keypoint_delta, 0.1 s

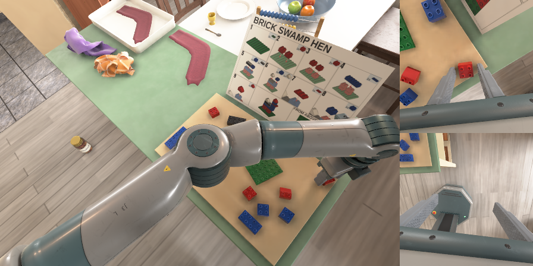R 153 404 -212, 0 100 0, 57 0 -82, 128. L 285 680 201, -1 100 0, 95 1 32, 50. Camera 1532, -13 86 49, 99 15 0

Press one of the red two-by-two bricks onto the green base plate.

R500500500 L500500500462500488538500513
